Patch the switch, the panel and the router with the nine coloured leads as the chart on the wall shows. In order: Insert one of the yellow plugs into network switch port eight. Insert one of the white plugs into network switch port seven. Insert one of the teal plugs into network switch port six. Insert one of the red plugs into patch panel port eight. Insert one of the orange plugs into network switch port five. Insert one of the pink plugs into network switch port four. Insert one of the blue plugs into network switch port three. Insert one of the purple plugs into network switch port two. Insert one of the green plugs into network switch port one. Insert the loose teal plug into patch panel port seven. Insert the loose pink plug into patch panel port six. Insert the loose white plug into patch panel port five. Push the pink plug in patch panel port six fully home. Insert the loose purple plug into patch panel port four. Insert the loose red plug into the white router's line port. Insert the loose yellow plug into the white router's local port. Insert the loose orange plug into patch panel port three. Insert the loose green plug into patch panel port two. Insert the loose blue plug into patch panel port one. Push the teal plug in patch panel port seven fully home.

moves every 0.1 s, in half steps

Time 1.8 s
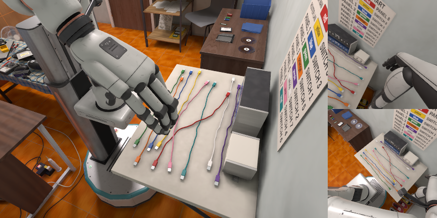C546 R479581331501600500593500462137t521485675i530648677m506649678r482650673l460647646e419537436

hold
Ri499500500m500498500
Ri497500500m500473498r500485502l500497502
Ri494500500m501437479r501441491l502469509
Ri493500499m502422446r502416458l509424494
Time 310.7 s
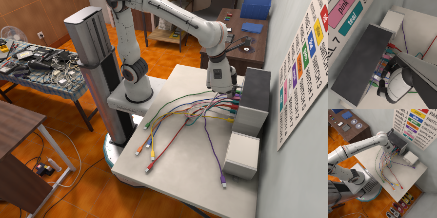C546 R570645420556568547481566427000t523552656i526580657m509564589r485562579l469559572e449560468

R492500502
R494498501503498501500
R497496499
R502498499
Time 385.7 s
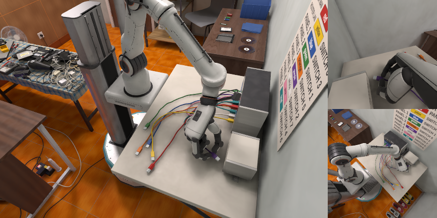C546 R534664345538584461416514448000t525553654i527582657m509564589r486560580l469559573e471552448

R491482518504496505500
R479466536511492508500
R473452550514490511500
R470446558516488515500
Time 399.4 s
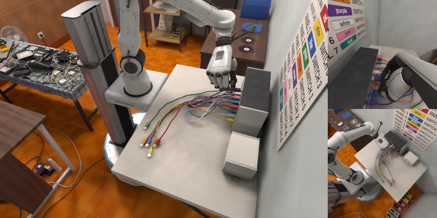C546 R566644412538589475444501417000t521557655i526579657m509562604r486557594l470555584e462549466

R518498491m500500497r500500496l500501497
R520498491m500500497r500501497
R524496491r500501498l501500498
R526496490
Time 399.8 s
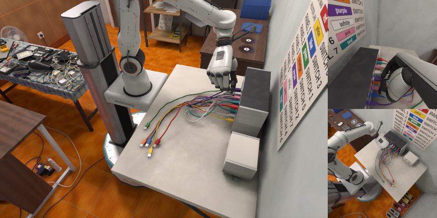C546 R566644412538589475444501417000t520557654i526579657m509562601r486558590l470556581e463549466

hold
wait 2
R527498492
R528498493
R529496495
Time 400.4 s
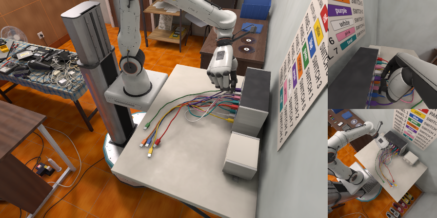C546 R567644412538589475444501417000t521557654i526580657m509562601r486558590l470556581e463549466

R524498495
hold
hold
hold
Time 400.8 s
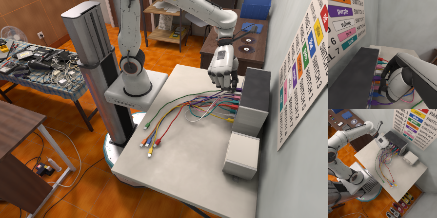C546 R567644412538589475443501418000t521557654i526580657m509562601r486558590l470556581e464549466

R516498497t504501499i501494498
R513498499t503496500i500500499m500500502r500500501l500500502
R509498500t503490501i500506499m500500503r500500503
R504496503t502488502i499508500m500500503l500500503
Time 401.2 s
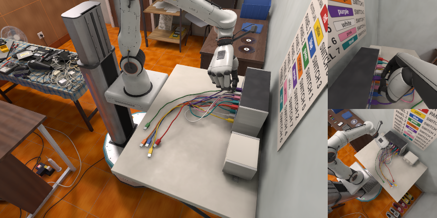C546 R567644413539589475444501417000t522556653i526581656m509562602r486558591l470556582e463549466

R500490504t503488502i499508500m500500503r499500503
R493484508t501495500i499504500l500499502
R485468511i499501500r500499501
R479454512t500501500i500499500
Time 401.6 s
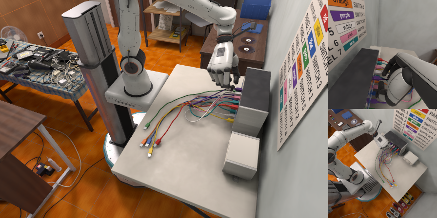C546 R566640415539589475445501417009t525545654i525588656m509562605r486557594l469555585e460548466

R470438512
R457428507500506500500
R433440485500522500500
R413462461500538500500
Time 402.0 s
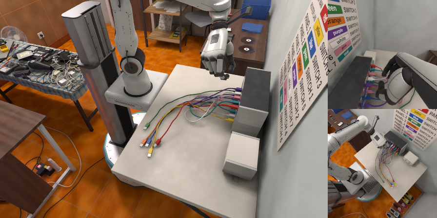C546 R557626415537589472439501421008t525546655i525588657m509562605r486557594l469555585e449548467

R405482448497546499500
R402492442497550499500
R402500438498554501500
R406504436496554502500
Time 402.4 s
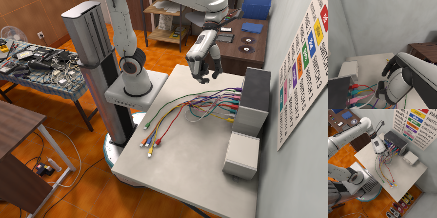C546 R535624403527588461415502447008t525546655i525588657m509562605r486557594l469555585e445548468

R406510436497554504500
R406516436497554504500
R406522436496554502500
R407528438496552502500
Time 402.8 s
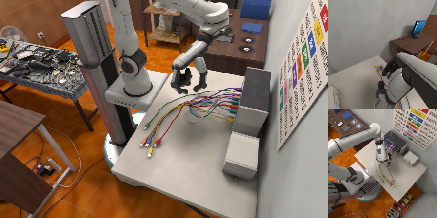C546 R514627388510587452401502483008t525546655i525588657m509562605r486557594l469555585e448548468

R409534439497550504500
R411538438497550504500
R411544438497550504500
R412550440497550504500
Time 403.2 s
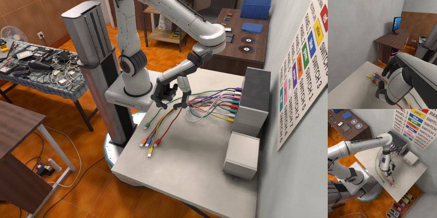C546 R494635375491587451402501520008t525546655i525588657m509562605r486557594l469555585e455548463

R414556443497548504500
R419564445497544504500
R428572450497540504500
R436578457499534503500
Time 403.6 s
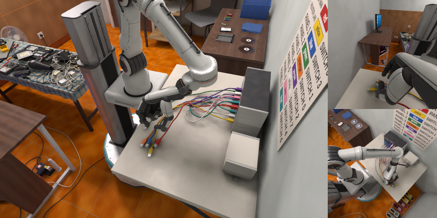C546 R476649363474586456414500551008t525546655i525588657m509562605r486557594l469555585e464551449

R452578469498524501500
R469570481498514501500
R483556492498508501500
R493540499
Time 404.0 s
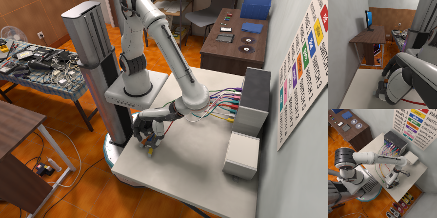C546 R468664358467585460422499563008t525546655i525588657m509562605r486557594l469555585e469555438

R496520502
hold
hold
hold
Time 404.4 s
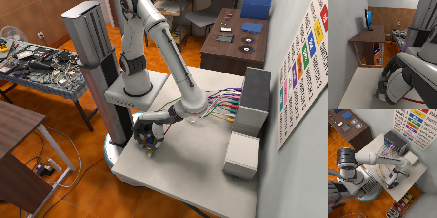C546 R468666358467585460422500563008t525546655i525588657m509562605r486557594l469555585e470556437

R500500500
hold
R503496512500502500500
R508492532
R515492550500504500500
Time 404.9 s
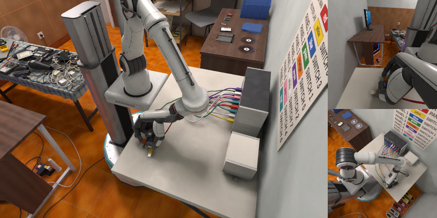C546 R469666361467585460422500563008t525546655i525588657m509562605r486557594l469555585e470555438

R518498562501506497500
R517502556501506497500
R512504545502506499500
R507502528
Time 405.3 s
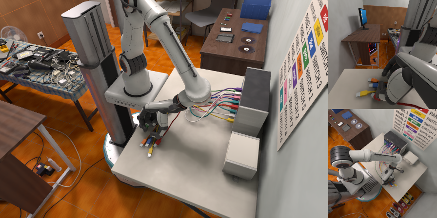C546 R472666373466586461425500566008t525546655i525588657m509562605r486557594l469555585e469553443

R501502513
hold
R500500500
hold
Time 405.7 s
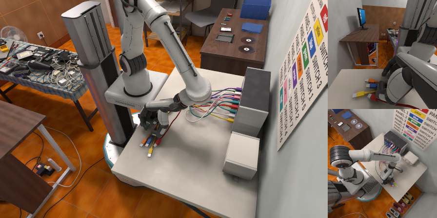C546 R473666375466586462425500567008t525546655i525588657m509562605r486557594l469555585e469553444

hold
hold
R507488492507506492500
R518476483516512483500
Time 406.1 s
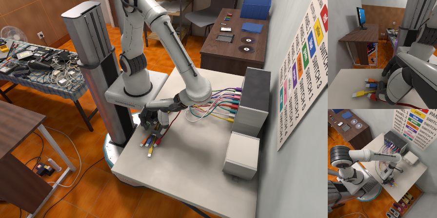C546 R474666374467588464427500568008t525546655i525588657m509562605r486557594l469555585e469553443

R527468472524518476500
R531468468528522471500
R531476468528522469500
R528490469522520472500
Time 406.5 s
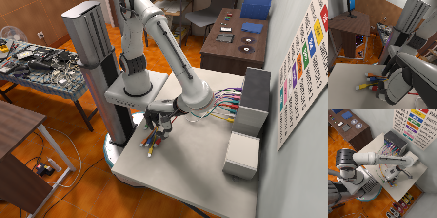C546 R481660369483598487438500578008t525546655i525588657m509562605r486557594l469555585e469556435

R519510480514514478500
R510522489508508485500
R505516496
hold
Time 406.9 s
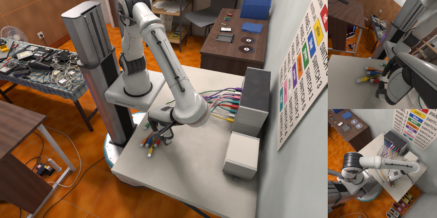C546 R485663366493600496444499583008t525546655i525588657m509562605r486557594l469555585e469559428

hold
R499498503
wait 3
R501498502
hold
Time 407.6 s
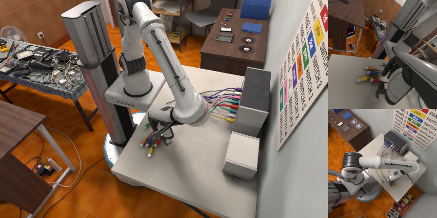C546 R485663366493600495444500583008t525546655i525588657m509562605r486557594l469555585e469559429

hold
R499500503
hold
R498502501t500501499i500499499
R498506501t500505498i501494498m500500498r500501498l501501498
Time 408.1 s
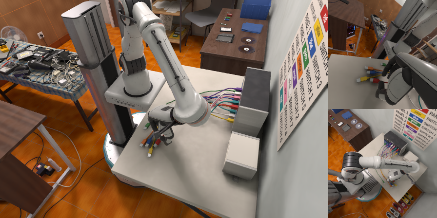C546 R485663366493600495444500583008t525546655i525588656m509562605r486557594l469555585e469559429

R498508501t500501499i500499499m499500500r500501500l501500500
R498510501t501506498i501494498m500500498r500500498l501501498
R498510501t500499501i500500501m500500501r500500501l500500501
R498510501t500504499i500495499m500500498r500500498l500500498
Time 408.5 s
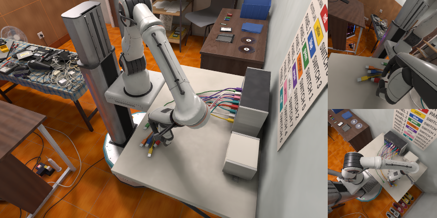C546 R485666366493600496444500583000t525551653i526583655m509561604r486557592l470556583e469559428

R498508501t499497502i499502502m500500502r500500502l500500501
R498510501l500500501
R498510501
R498510501i500501500
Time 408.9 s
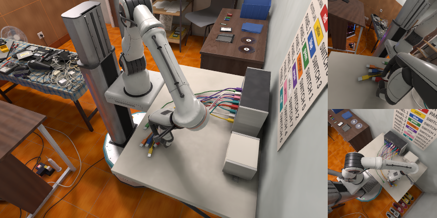C546 R485668366493600496444500583004t524548655i525585657m509561605r486557594l470556584e470560427

R498508501
hold
R501500502
hold
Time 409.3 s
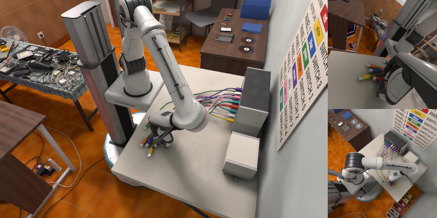C546 R484669366493600495444500583005t524548655i525585657m509561605r486557594l470556585e470560427

hold
hold
R497500499t500504500i500497500
R495500498t500506500i500495500
hold
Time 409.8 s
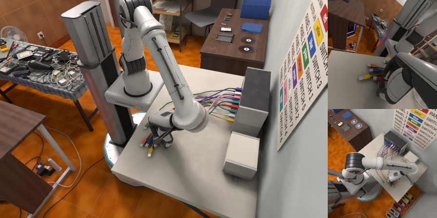C546 R484669366493600496444500583001t524550655i525584657m509561605r486557594l470556585e470560426

Rt500499499i500499499
R501496502t501504497i501495497m500500498r500500498l501500498
R501492502t502509495i502490495m500500495r500500496l501500496
R498486501t502513494i503487494
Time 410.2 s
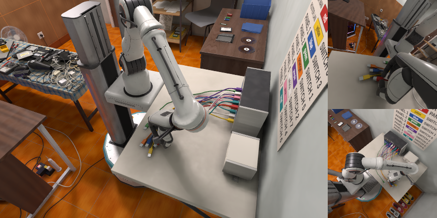C546 R484669366493600495444500583000t524551654i526582656m509561603r486557592l470556583e470560427

R498482501t502513494i502488494m500500495r500500496l501501496
R498476501m500500495r500500496l501501496
R501472502r499500496
R501470502m500500496r499501496l500501497
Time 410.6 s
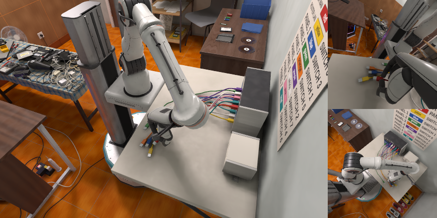C546 R484664366494600495444500583000t524551654i526581656m509562597r486557587l470557578e469559428

R498474501m500500496r500501496l500501497
R498486501
Rm500501496r500501496l500501497
hold
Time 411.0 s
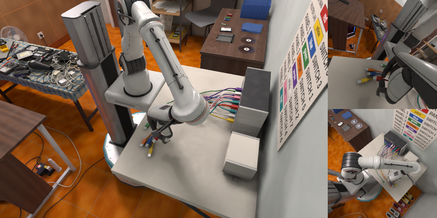C546 R484661365494600495444500583000t524551654i526581656m509562592r486558583l470558575e468558429

hold
R501494502499490503500m500502498r499502498l500501499
R503490501497480504500
R507486501495474504500
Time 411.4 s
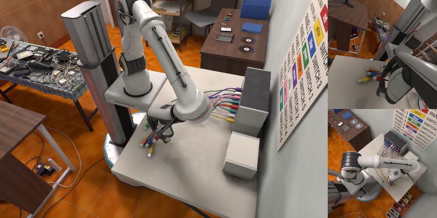C546 R484660365493600494438500578000t524551654i526581656m509564589r486560580l469559573e469558431

R507484501496470506500
R509484500494466507500
R509484500494464507500
R507484501494464505500
